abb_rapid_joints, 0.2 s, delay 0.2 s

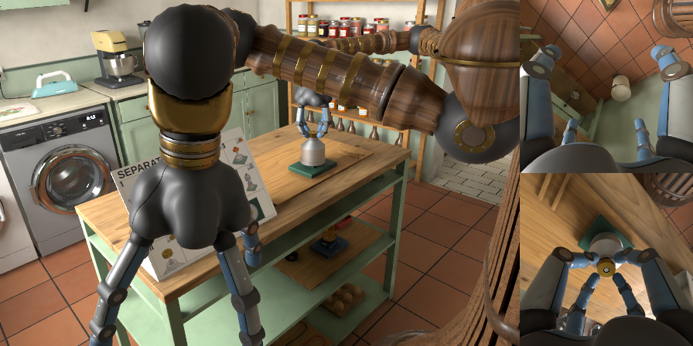R joints 71 90 -90 120 89 -90 -16, 573 -371 982, 0 0 -100, 43 90 0, 44, tips 0 -32 178, 32 0 179, 0 31 179, -32 0 179. L joints -5 105 75 123 -102 -94 -48, 374 636 1156, 13 7 -99, -30 -95 -10, 195, tips 0 110 179, 110 0 179, 0 -110 179, -110 0 179. Torso joints 291. Base. Camera 119 910 1491, 42 -79 -44, -89 -45 -6
T_ROB_R: MoveAbsJ [71.1,89.7,-90.0,119.6,89.5,-90.1,-15.9], vmax, fine, tool0;
T_ROB_R: g_MoveTo 43.6;
T_ROB_R: Set_thumb [0.0,-31.9,178.4];
T_ROB_R: Set_index [32.2,0.0,178.9];
T_ROB_R: Set_middle [-0.2,31.3,178.7];
T_ROB_R: Set_ring [-31.7,-0.3,178.8];
T_ROB_L: MoveAbsJ [-4.6,105.1,75.2,123.1,-102.2,-94.4,-48.2], vmax, fine, tool0;
T_ROB_L: g_MoveTo 195.4;
T_ROB_L: Set_thumb [0.0,109.8,178.8];
T_ROB_L: Set_index [109.8,0.0,178.8];
T_ROB_L: Set_middle [0.0,-109.8,178.8];
T_ROB_L: Set_ring [-109.8,0.0,178.8];
Set_torso [291.1];
Set_base [0.0,0.0,0.0];

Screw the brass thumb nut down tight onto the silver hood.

T_ROB_R: MoveAbsJ [71.2,90.1,-90.4,119.4,89.7,-89.6,-60.6], vmax, fine, tool0;
T_ROB_R: g_MoveTo 44.1;
T_ROB_R: Set_thumb [0.0,-32.0,178.4];
T_ROB_R: Set_index [32.0,0.0,179.0];
T_ROB_R: Set_middle [-0.3,31.4,178.6];
T_ROB_R: Set_ring [-31.8,-0.4,178.8];
T_ROB_L: MoveAbsJ [-4.6,105.1,75.3,123.1,-102.1,-94.3,-48.3], vmax, fine, tool0;
Set_torso [292.8];
